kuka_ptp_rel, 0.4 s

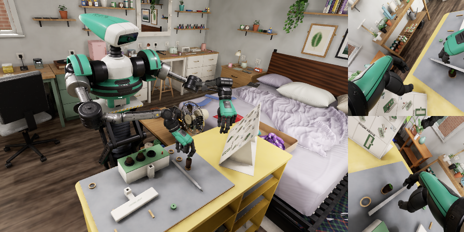R joints 71 9 -81 80 42 -63 45, 531 117 945, 1 -1 -100, 87 49 0, 44, tips 15 17 124, 24 76 126, 6 76 125, -10 40 66, -22 39 59. L joints 61 45 -36 80 68 -78 -10, 604 276 1077, -1 0 -100, -87 50 1, 41, tips 15 -19 125, 24 -75 125, 7 -75 126, -10 -40 66, -22 -39 60. Torso joints 327. Base. Camera 1116 -424 1583, -69 54 -48, 59 80 6

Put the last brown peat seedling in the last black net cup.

R: PTP_REL {A1 -2.11, A2 -7.94, A3 -1.39, A4 -9.78, A5 -2.84, A6 3.23, A7 0.45}
R: GRIP(43.7)
L: PTP_REL {A1 0.04, A2 -0.07, A3 -0.02, A4 -0.12, A5 -0.04, A6 0.00, A7 -0.05}
